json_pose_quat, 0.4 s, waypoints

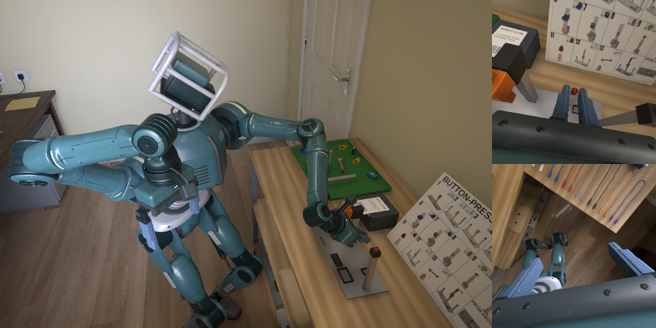R 328 -351 437, 0 0 -100, 0 -100 0, 110. L 613 121 143, 56 56 -61, 71 -70 1, 15. Base. Camera 748 -670 916, -49 67 -56, 82 57 -4
{"right": {"position": [0.328, -0.351, 0.437], "rotation": [0.001, 1.000, 0.000, 0.000], "gripper": 0.110}, "left": {"position": [0.613, 0.121, 0.143], "rotation": [0.168, -0.827, -0.349, -0.407], "gripper": 0.015}, "base": [0.000, 0.000, 0.000]}

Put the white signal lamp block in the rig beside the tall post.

{"right": {"position": [0.328, -0.351, 0.436], "rotation": [0.000, 1.000, -0.001, 0.000]}, "left": {"position": [0.626, 0.112, 0.063], "rotation": [0.166, -0.827, -0.348, -0.408], "gripper": 0.000}}
